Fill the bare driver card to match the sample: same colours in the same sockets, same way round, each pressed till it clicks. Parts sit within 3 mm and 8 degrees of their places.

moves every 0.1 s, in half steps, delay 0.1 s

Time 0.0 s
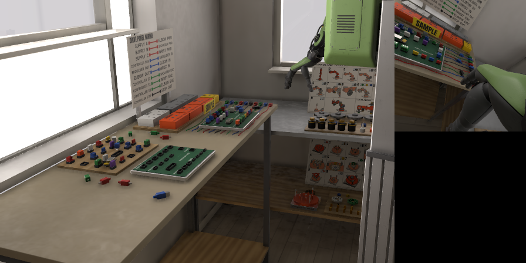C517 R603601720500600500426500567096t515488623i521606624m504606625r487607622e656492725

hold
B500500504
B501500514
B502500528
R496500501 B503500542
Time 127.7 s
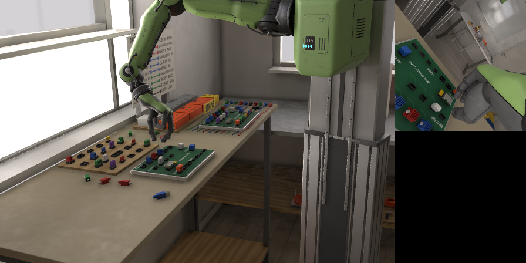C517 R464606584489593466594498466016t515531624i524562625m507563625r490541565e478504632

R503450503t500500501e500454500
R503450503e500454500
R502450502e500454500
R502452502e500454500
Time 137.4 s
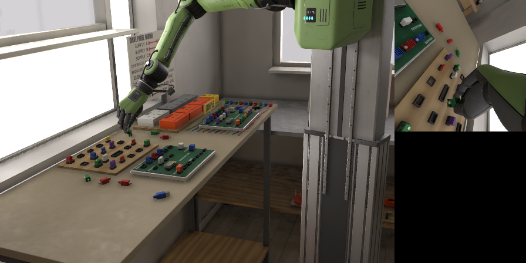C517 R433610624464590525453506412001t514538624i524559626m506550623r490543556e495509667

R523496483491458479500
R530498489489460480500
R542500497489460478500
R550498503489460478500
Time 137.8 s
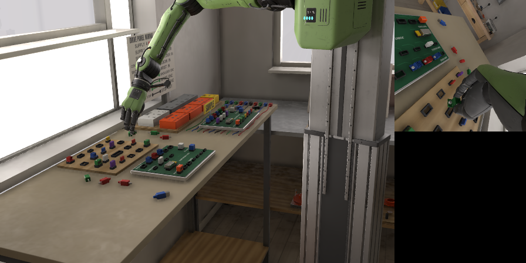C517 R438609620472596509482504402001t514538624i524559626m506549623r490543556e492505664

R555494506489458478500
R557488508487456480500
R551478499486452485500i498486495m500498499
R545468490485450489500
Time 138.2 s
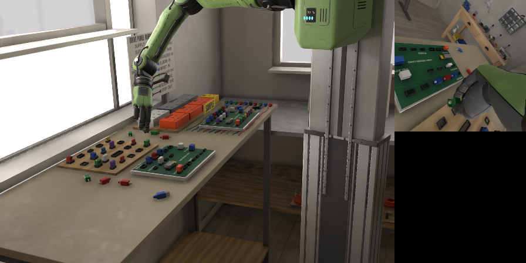C517 R449608621486599494513496401001t514538624i524559626m506549623r490543556e492505663

R541466482486450493500
R541470481488450494500
R538476479493452495500
R534482480495456497500
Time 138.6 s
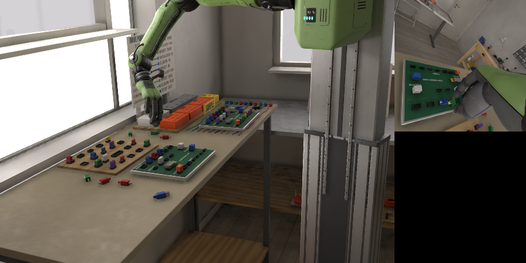C517 R458602617495598482547486413001t514538624i526559626m506549623r490543556e489502659

R529488481498464498500
R521492483500472500500
R514494489500480500500
R508496492500488500500
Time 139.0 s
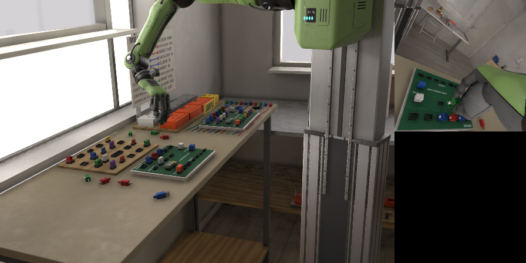C517 R463600613500598480567485427001t514538624i526559626m506549623r490543556e484498652

R503498497500494500500
hold
hold
hold
R500504500
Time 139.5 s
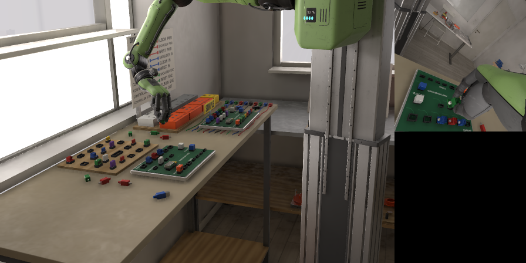C517 R464599613501598479570485430001t514538624i526559626m506549623r490543556e483497650

R500516500e500516500
R500532500t505515495i496486495e500532500
R500546500e500542500
R500556498e500548500
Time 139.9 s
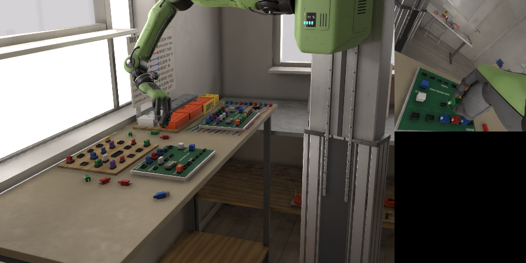C517 R464604613501598480569485430001t514538624i525559626m506549623r490543556e483501650

R500558498e500548500
R500552498e500546500
R498548498e500546500
R498546498e500546500
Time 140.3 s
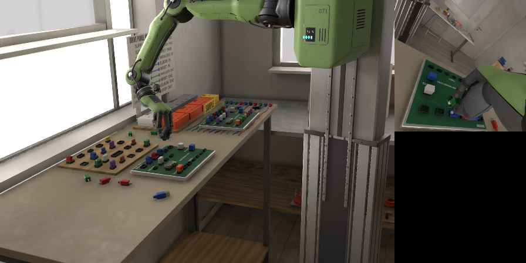C517 R464615613500598480569486429001t514538624i525559626m506549623r490543556e483511650

R498536498e500544500
R498520498e500526500
hold
Rt506515495i496485494
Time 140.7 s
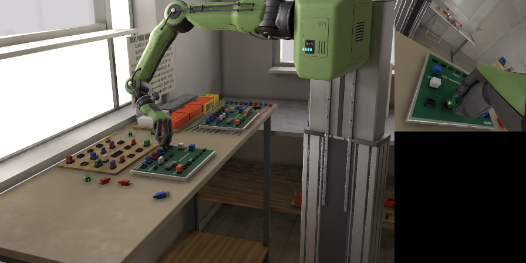C517 R464621613501598479569484430001t514538624i525559626m506549623r490543556e483519650

hold
hold
R502508502502514498500
R503514503502526498500m500499500
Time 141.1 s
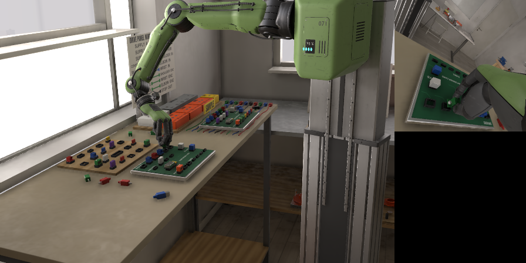C517 R464621613501598480569485429001t515538624i525559626m506549623r490543556e483519650

R503514503500520500500
R500510502500508502500
R500506500
hold
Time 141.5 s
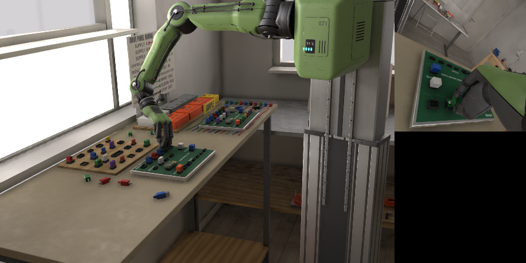C517 R464623613498598480560485421001t515538624i525559626m506549623r490543556e485521654

R500504502500500500500
hold
Rt506518493i496483493m500497498
R502502500t506520492i495482492m500496497
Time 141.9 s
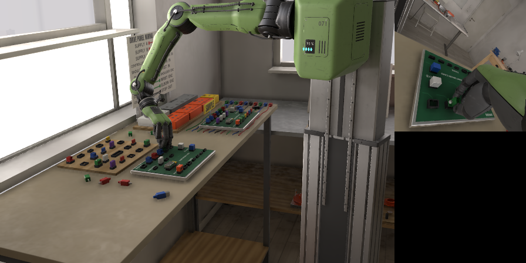C517 R464623613498598481560486421001t515538624i525559626m506549624r490543556e485521654

R500502498500500500500
R500506500500500502500
R500510502503502503500i498483493
R501516504503502505500
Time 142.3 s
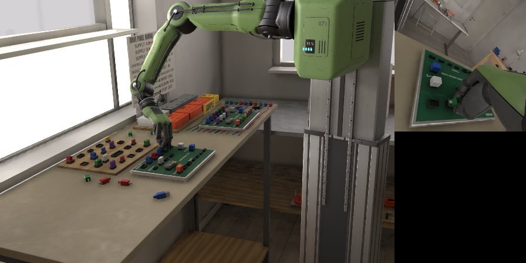C517 R464624613497598481560486421001t514538624i522560626m506549623r490543556e485521654

R501518504504502507500
R500514502i496481493m499497499
Rt503521491i497486495m499495498
R498512502
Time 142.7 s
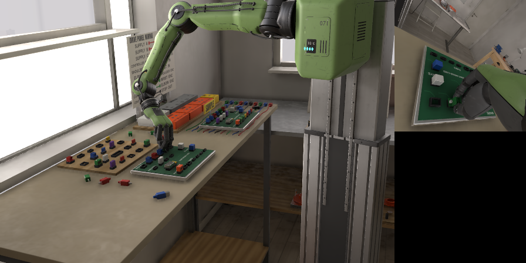C517 R464625613494598483559490420000t514538624i524559626m506548622r490543556e485521654

hold
Rt503516494i498489496m500497498
R502506500500500500500t501505499i499496499m500499500
R502502498500500498500t500499500i499500500m500501500
R502498500497498495500t500498500i499502500m500502500
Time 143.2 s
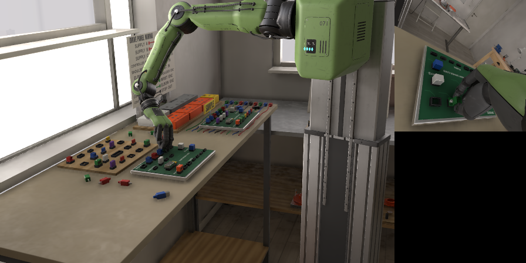C517 R464625613494598483559489420000t514539623i525560626m505548622r490543556e485521654

R500490500497498495500t500497500i500503500m500504500
R500482500492500494500t500496500i500504500m500505501
R496474501487502495500t501488500i500510499m500516502r500498504
R478468501482510500500t501490500i499507499m501516502r500499505
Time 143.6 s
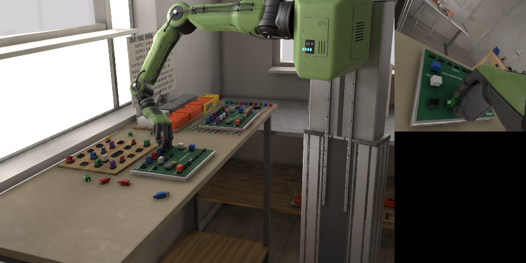C517 R464624613498598480559485421007t513535624i524563626m505551623r490543556e486521654

R456468496477518509500i499503500m501512502r500499505
R436478488480526521500m501505501r500499505
R422490481484534528500m500502500r500499505
R414494474487538534500t501500501r500499504
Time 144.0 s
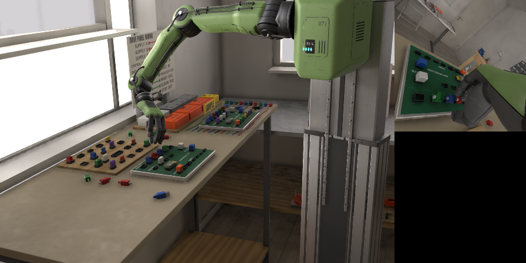C517 R455618612490594467551477417028t514525624i523569625m506567625r490541562e490525661

R415496468491540533500m500501500
R419496469495542532500
R426498472498544529500
R435498478500544527500
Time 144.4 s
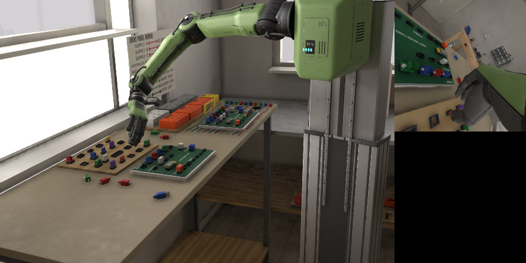C517 R437616606460586468531480407028t515525625i523569626m506568625r490540566e495531666

R445502482499542523500
R451500484499542521500
R456496487500544516500
R461496490499546515500
